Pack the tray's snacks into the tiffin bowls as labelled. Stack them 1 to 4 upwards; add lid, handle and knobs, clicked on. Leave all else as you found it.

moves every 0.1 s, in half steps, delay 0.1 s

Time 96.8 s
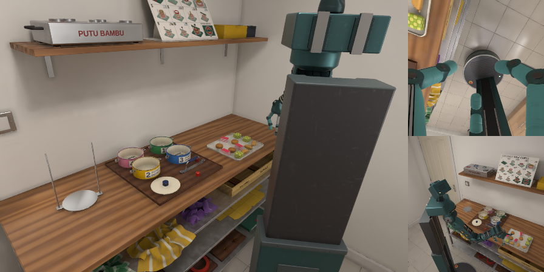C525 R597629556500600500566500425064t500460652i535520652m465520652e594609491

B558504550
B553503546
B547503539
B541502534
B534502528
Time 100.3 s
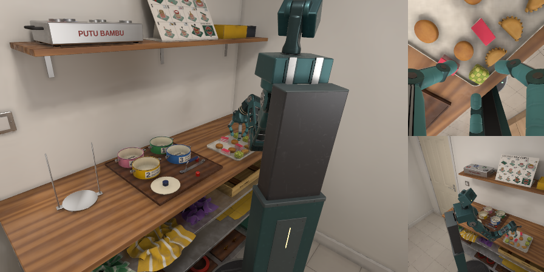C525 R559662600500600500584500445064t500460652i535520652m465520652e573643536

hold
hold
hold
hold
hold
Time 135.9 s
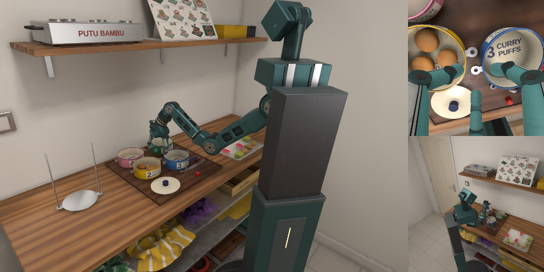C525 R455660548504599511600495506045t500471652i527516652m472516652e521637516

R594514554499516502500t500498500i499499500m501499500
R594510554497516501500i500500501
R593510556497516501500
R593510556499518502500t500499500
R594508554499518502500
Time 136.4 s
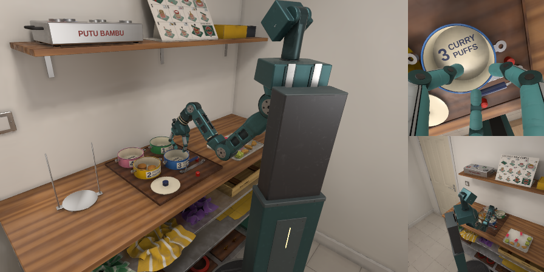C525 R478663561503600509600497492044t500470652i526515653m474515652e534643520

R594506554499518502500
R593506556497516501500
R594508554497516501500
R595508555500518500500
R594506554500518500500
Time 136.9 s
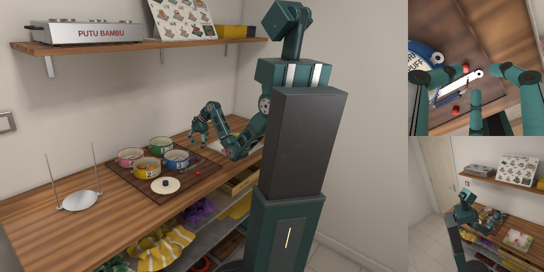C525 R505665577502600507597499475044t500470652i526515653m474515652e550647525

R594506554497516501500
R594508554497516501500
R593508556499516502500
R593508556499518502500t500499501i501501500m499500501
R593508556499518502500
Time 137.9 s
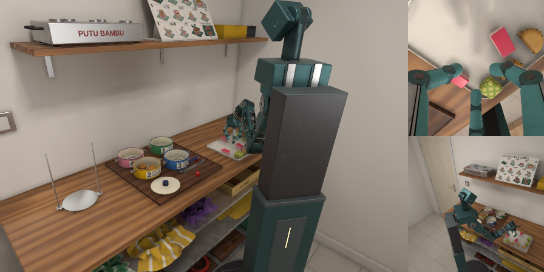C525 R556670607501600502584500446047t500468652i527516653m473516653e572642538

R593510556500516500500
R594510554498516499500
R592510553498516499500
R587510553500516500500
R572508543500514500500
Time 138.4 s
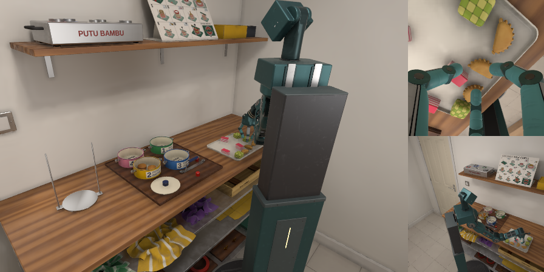C525 R578672620500600500576500435047t500468652i527516653m473516653e582635546

R550504530500510500500
R526502515
R507500504
hold
hold
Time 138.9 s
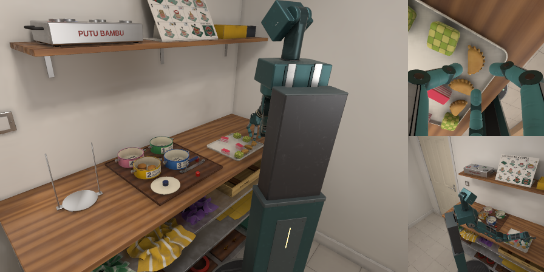C525 R590674627500600500571500430047t500468652i527516653m473516653e588628551

R497516498500506500500
R498532496500510500500
R498542496500508500500
R498542499
R498540499
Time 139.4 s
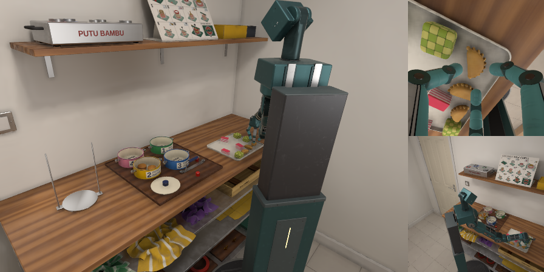C525 R590680626500600500568500426047t500468652i527516653m473516653e587630549

R498532499
R500518500
R500506500
hold
Rt500502500i497498499m503498499
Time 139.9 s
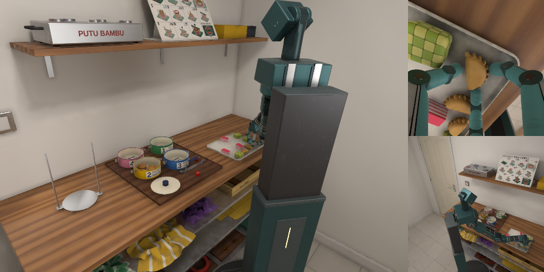C525 R590686626500600500568500426047t500468652i527516653m473516653e586631549

Rt500505500i495497499m505497499
Ri495497500m505497500
Rt500505500i496498500m504498500
Rt500505500i496498500m504498500
Ri496498500m505497500
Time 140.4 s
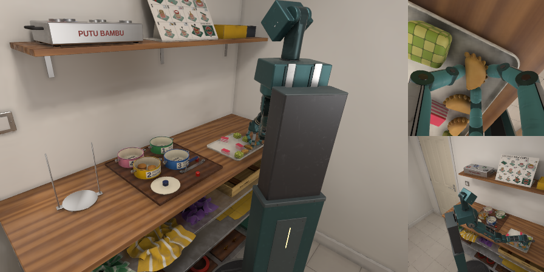C525 R590686626500600500568500426035t500474652i522513652m478513653e586631549

Rt500499500i501500500
Rm504498500
Rt500503499i496498499m502499499
Rt500506499i494496498m504498498
hold
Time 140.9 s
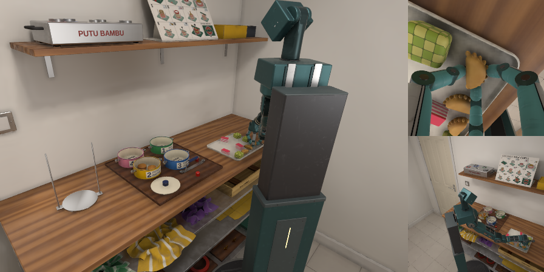C525 R590686626500600500568500426030t500475652i522512653m482510652e586631549

hold
hold
R500474500
R500446500
R496418500500498500500
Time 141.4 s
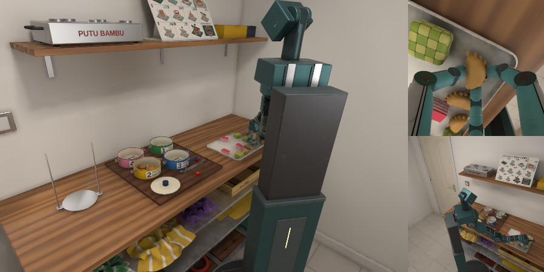C525 R590682626500600500568500426029t500476653i521512653m483510652e586631549

R484408492499492502500
R452430478497484505500
R421464464494476506500
R402490457493472508500
R397498457495474509500
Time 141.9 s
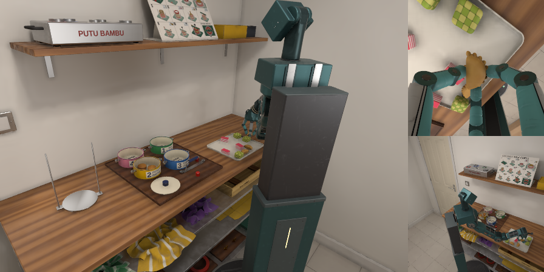C525 R575666619496600497579501438029t500476653i521512653m483510652e581632549

R400500456495474509500
R401498455495474509500
R402496457495474509500
R400494456497474510500
R400492456497474510500
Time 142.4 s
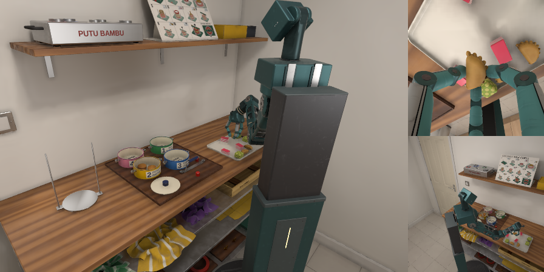C525 R548665607490599492591506459029t500476653i521512653m483510652e571637545

R400492456497474510500
R401492459497472510500t500504498i494498498m502499499
R402492457497472512500i494498498
R402492457497474512500i494498498
R402494457498474511500i495499498
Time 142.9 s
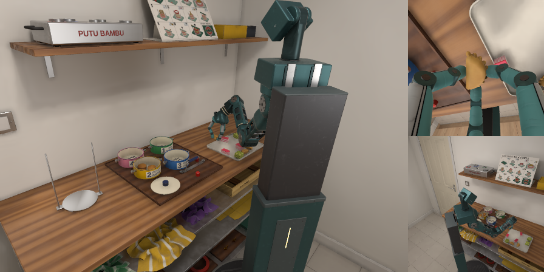C525 R523663597484598487597513481029t500476652i521512653m482510652e562638543

R400496456498474511500i495499498
R402498457499474513500i495499498m503499499
R400500456499476513500i495499499m503499499
R402502457500476512500i494499499m503499499
R402506457502476513500i494499499m503499499
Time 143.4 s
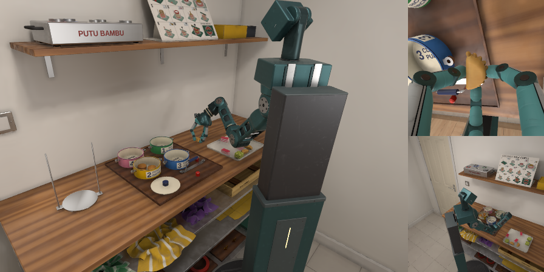C525 R496662585478596482597523504029t500476652i521512652m483510652e550637540

R402508457502476513500i494499498m503499499
R403510456502476513500i494499498m503499499
R408510459502478513500i494499498m503499499
R425510466500482512500i494499498
R447508475501486510500i494499498
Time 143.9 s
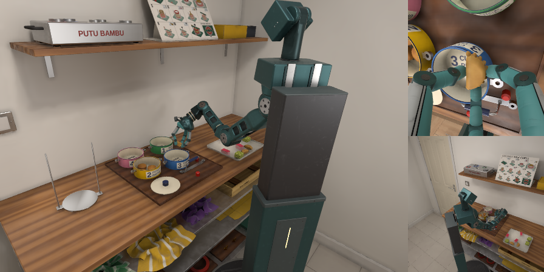C525 R469665573472593477591533526029t500476652i521512653m483510652e537633538

R473502486i494499498
R493500496i494499498
Ri494499498
Ri494499498
Ri494499498
R499500495500508500500i494499498
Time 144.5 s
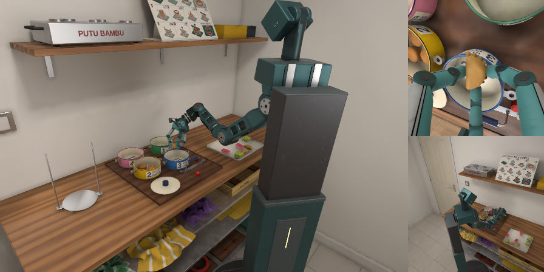C525 R465666571471593477589535529029t500476652i521512653m483510652e535632537

R498498487499516502500i494499498
R497496477498524503500i494499498
R498496473498528503500i494499498
R496498472497530505500i494499498
R494498471497532505500i494499498
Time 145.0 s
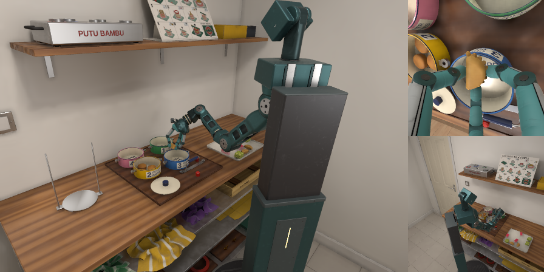C525 R464665566465592482592538512029t500476652i521512653m483510652e539641528

R494500471497532505500i494499498
R496500472496532507500i494499498
R495502474495532509500i494499498
R496502476495530509500i494499498
R498502480495522509500i494499498
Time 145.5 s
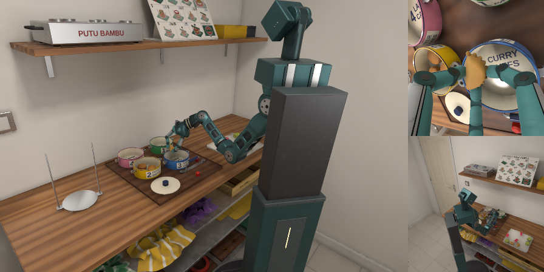C525 R462665560456589489589543485029t500476652i521512653m483510652e544648518

R498500487496516507500i494499498
R500500493i494499498
Ri494499498
Ri494499498
Ri494499498
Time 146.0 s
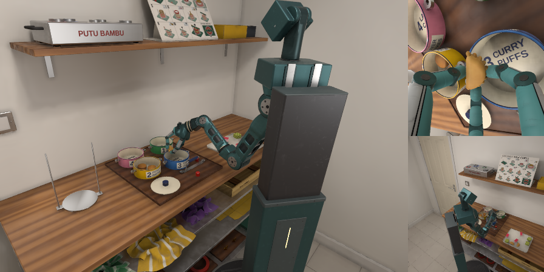C525 R462665557451587493585546473029t500476652i521512653m483510652e546651513

R500504500i494499498
R500520500i494499498
R500540500i494499498
R500552500i494499498
R500554500i494499498
R500550500i494499498
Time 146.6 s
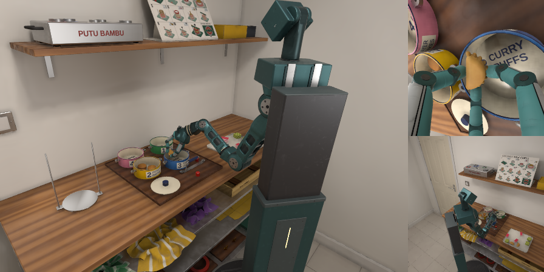C525 R462672557451587493585546473029t500476652i521512653m483510652e548653511

R502542501t500503499i496499498m502499499
R500524500t500501500i499500500m501500500
R500508500t500499500i501500500m499500500
Rt500499500m499501500
Rt500498500i502501501m498501500
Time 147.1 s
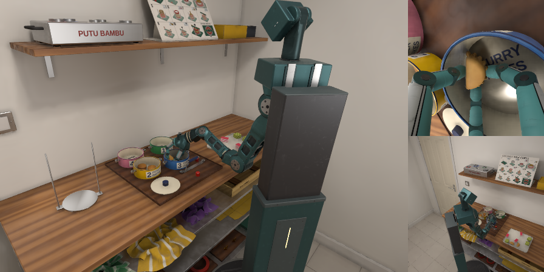C525 R462681557451587493585546473031t500475653i521512652m482510652e550654510

R500502500i503502500m497501500
Rt500499499
Ri504502500
Ri504502501
Ri504502502
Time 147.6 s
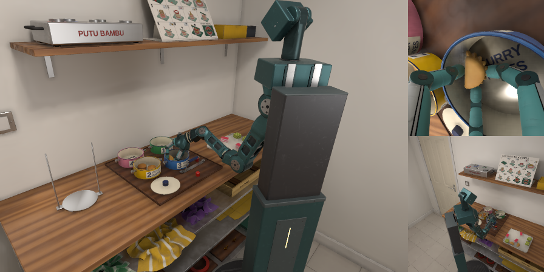C525 R462681557451587493585546473035t500473652i522513651m480512652e550654510

Ri504503502
hold
Ri505503502
hold
Ri505503502
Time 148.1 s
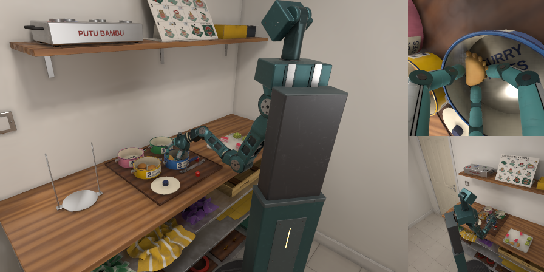C525 R462681557451587493585546473035t500473652i523513652m479512652e550654510

R500490500
R500466500i505503502
R499434502i502501501m498501500
R499406502i498499499
R512404507499502497500m497502500
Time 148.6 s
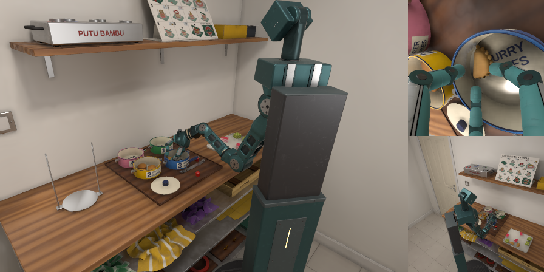C525 R462674557451587493585546473039t500473652i527516654m479512652e549653511

R541430520496506491500i497498498
R569464537496510488500i498499499
R588492548496514488500
R596508550495514490500
R598512550493514491500
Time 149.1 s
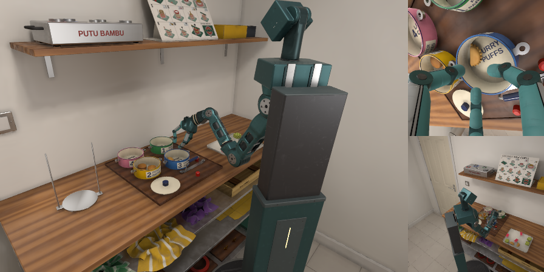C525 R478659565457590494585538465039t500473652i524514652m476514652e550651518

R597512551495514490500t500499500i501500500m499500500
R597510551495516490500
R597508551495516490500
R599508553496516491500
R599508553495516492500t500499500
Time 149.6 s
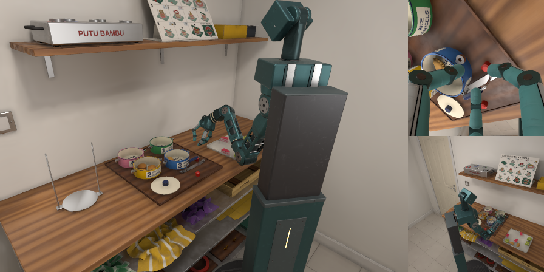C525 R505662579464593495582529451040t500472652i525514652m476514652e560651523

R598510550495516492500m499500500
R598512550495516490500
R597512551496516491500
R597512551496514491500
R597512549496516491500
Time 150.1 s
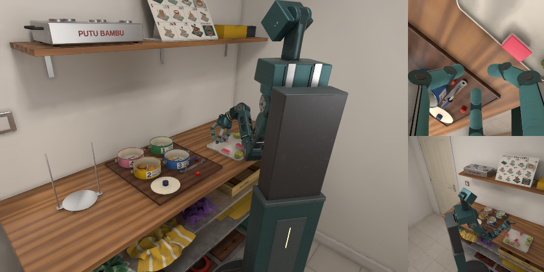C525 R529664591469595495576522439041t500471652i525514652m475514652e567649528

R588510544498514492500
R568508534499510495500
R543504521499508495500
R518502509
hold
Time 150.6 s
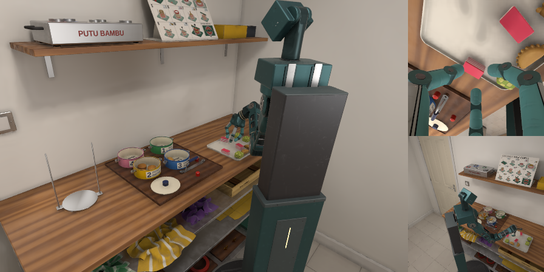C525 R550667602474597496570515430041t500471652i525514652m475514652e574645534

R499500502
hold
hold
R518504509502500497500i501501500
R539508521503498490500t500498500i502501500m499501500
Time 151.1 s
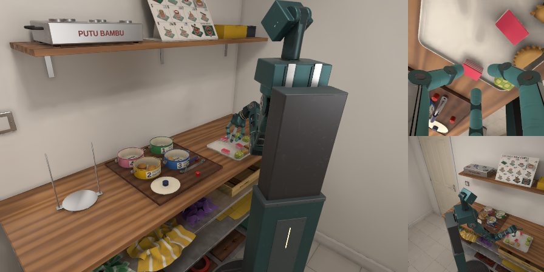C525 R551667603476597496570515430041t500471652i525514652m475514652e575645534

R563514535503498483500
R577518542503498479500i502501500m498501500
R583518545504498477500
R579518543504498477500
R564514534504498481500
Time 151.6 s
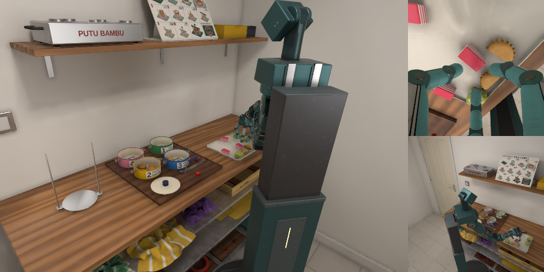C525 R571672614494600499573504432046t500469652i527516652m473516652e579639541

R544510524503498488500
R523504512501500494500
hold
R500500500
hold
R499502502
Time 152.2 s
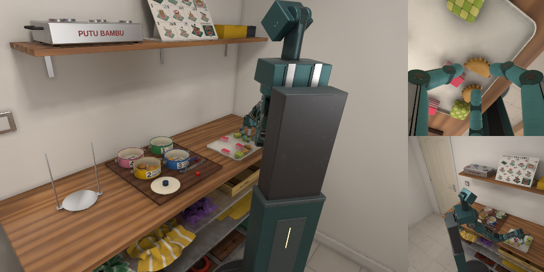C525 R578673617499600500574501432046t500469652i527516652m473516652e581637543

R499516502
R498532503
R497542501
R497544501
R500540500
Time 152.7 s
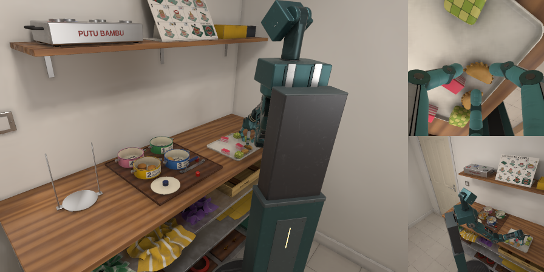C525 R577680617499600500574500432046t500469652i527516652m473516652e581639542

R500532500
R500518500
hold
hold
Rt500502500i498499500m502499500
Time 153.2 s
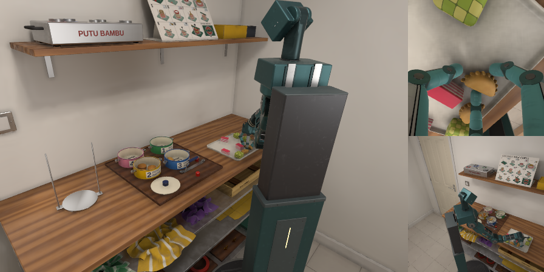C525 R577686617499600500574501432046t500469652i527516652m473516652e581639541

Rt500504500i496498500m504498500
hold
Rt500504500i496498500m504498500
Rt500504500i496498500m504498500
Ri496498500m504498500
Rt500504500i496498500m504498500
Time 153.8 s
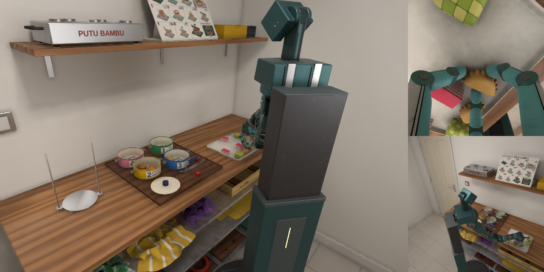C525 R577686617499600500574501432035t500475652i523513653m478513653e581640541

Rt500504501i501500500m499500500
hold
Rt500504500
Rt500506500
hold
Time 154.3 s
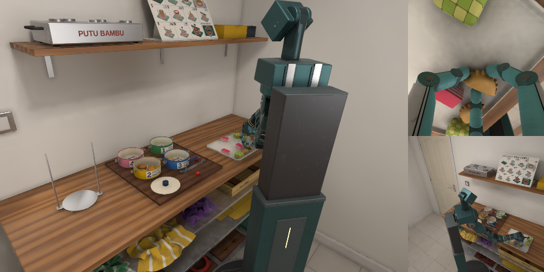C525 R577686617499600500574501432032t500480653i523513653m477513653e581639541

Rt500505500
Rt500506500
hold
Rt500506500
Rt500506500
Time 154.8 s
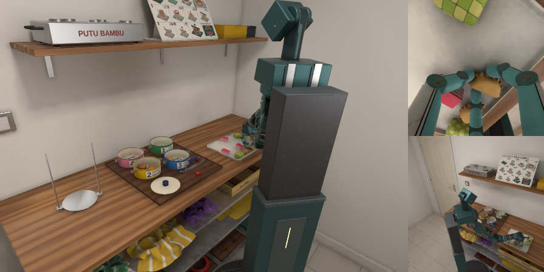C525 R577686617499600500574501432026t500489653i523513653m477513653e581639541

Rt500506500
Rt500502499i496498499m504498499
Rt500503498i493496498m507496498
Rt500501500i496497500m504497500
Rt500499500i496498500m499500500
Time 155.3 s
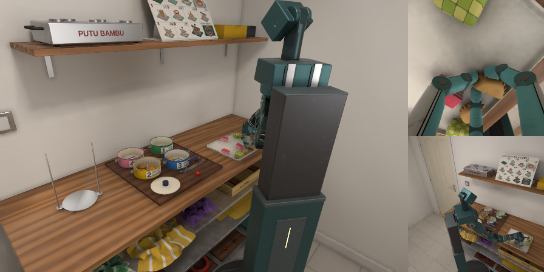C525 R577686617499600500574501432018t500495652i520511652m480512652e581639541

Rt500502499i498499499m503498499
Rt500503498m504497498
Ri497498498m505497498
hold
hold
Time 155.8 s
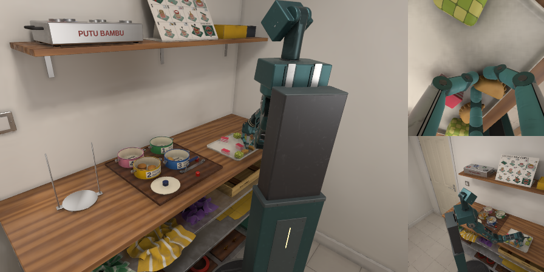C525 R577686617499600500574501432016t500495652i518510651m480512652e581639541

R500474500
R500448500
R498420499501498498500
R488410493501496498500
R458432477503492499500
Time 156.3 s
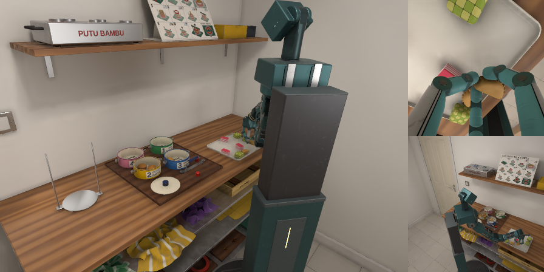C525 R577673617500600501574501433015t500496651i518510651m480512652e581638543

R426466460504490498500
R406488451505490496500
R402496450505488496500
R403500451505488499500
R408500452505490499500
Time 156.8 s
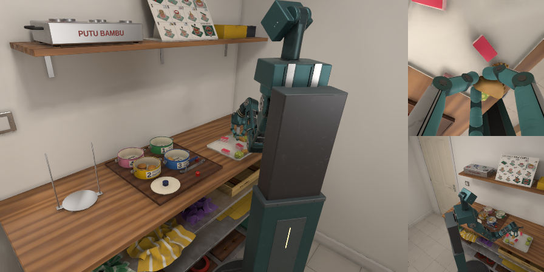C525 R553666605503600507581502441015t500496651i517510651m480512652e569644535

R406498451504490498500
R405496452505488496500
R405496452505488496500
R405496452505490496500
R405496452504490498500i499500500m505497498
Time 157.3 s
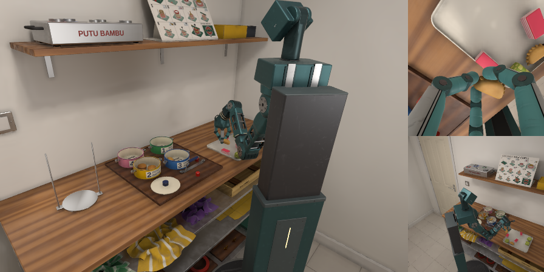C525 R528665592505599512587501450015t500496651i517510651m480512652e558648527

R405494452504488498500
R407494453505488496500
R404496454507488497500
R404498454505488499500
R404498454504488498500
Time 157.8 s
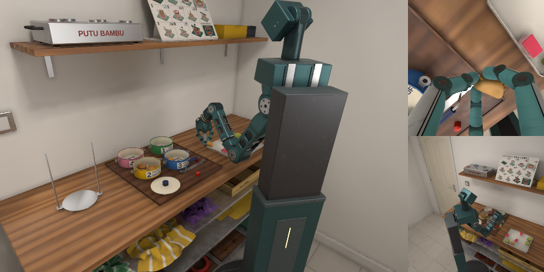C525 R502664579507598517592501460016t500496651i518510652m480512652e546648521

R404500454505488496500
R405502452505488496500
R405504452505488496500
R410504455505488496500
R427504466504488498500
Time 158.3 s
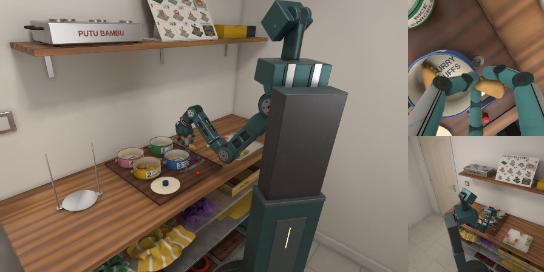C525 R476665567509597523595498470016t500496651i518510652m480512652e532644516

R449504476503492499500
R475502487
R493500496
hold
hold
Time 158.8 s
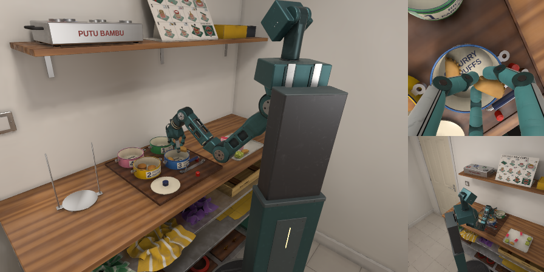C525 R469665564509597524596498473016t500496651i518510652m480512652e529643514

hold
R500520500
R500542500
R502554501
R502554501
